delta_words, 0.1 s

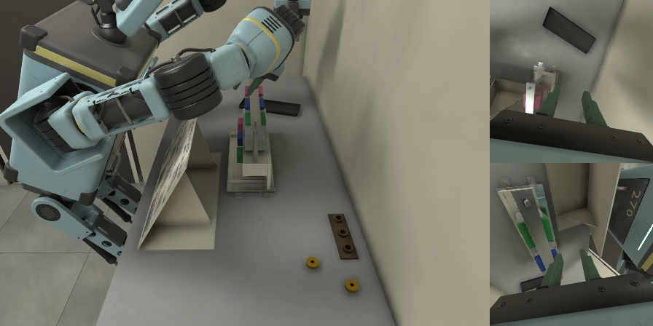R -5 393 861, -46 84 30, -89 -43 -15, 33. L 146 348 1152, -1 100 0, 100 1 0, 41. Base. Camera 690, 0 60 80, 100 0 0

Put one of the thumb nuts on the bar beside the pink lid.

R right 24 down 22 near 45 tipnear 5 ccw 7 tipright 3 open 17 L right 0 tipaway 0 B500500500
